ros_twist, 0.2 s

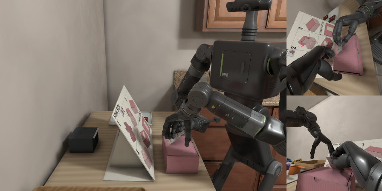R 367 4 129, 83 50 -25, 44 -31 84, 0, tips 15 42 124, 21 54 125, 3 52 124, -13 49 121, -27 51 110. L 427 62 132, 10 10 -99, -1 100 10, 73, tips 15 -3 124, 21 -91 126, 4 -90 126, -12 -91 122, -28 -92 108. Base. Camera 926 634 540, -48 -82 -29, -86 50 0

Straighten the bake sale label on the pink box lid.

right_twist: {linear: {x: -0.012, y: 0.005, z: -0.034}, angular: {x: 0.00, y: 0.00, z: 0.00}}
right_gripper: {position: 0.000}
right_thumb: {thumb_x: 0.000, thumb_y: 0.000, thumb_z: 0.000}
right_index: {index_x: 0.000, index_y: 0.000, index_z: 0.000}
right_middle: {middle_x: 0.000, middle_y: 0.000, middle_z: 0.000}
right_ring: {ring_x: 0.000, ring_y: 0.000, ring_z: 0.000}
right_little: {little_x: 0.000, little_y: 0.000, little_z: 0.000}
left_twist: {linear: {x: -0.031, y: -0.046, z: -0.028}, angular: {x: 0.02, y: -0.01, z: 0.02}}
left_gripper: {position: 0.072}
left_thumb: {thumb_x: 0.000, thumb_y: 0.000, thumb_z: 0.000}
left_index: {index_x: 0.000, index_y: 0.000, index_z: 0.000}
left_middle: {middle_x: 0.000, middle_y: 0.000, middle_z: 0.000}
left_ring: {ring_x: 0.000, ring_y: 0.000, ring_z: 0.000}
left_little: {little_x: 0.000, little_y: 0.000, little_z: 0.000}
cmd_vel: {linear: {x: 0.000, y: 0.000}, angular: {z: 0.00}}
